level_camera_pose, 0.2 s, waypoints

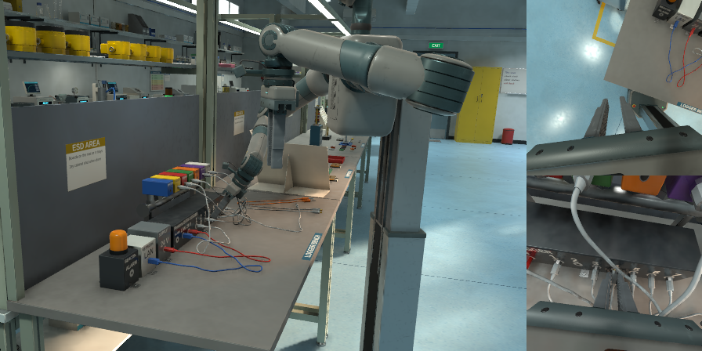R -173 555 1838, -54 83 15, 26 0 97, 13. L 32 185 1036, 0 100 0, -22 0 97, 27. Base. Camera 1405, 1 21 98, 100 -4 0
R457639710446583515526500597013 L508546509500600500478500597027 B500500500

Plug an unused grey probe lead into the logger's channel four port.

R454639710445582515526500597000 L508546509499600500478500597027
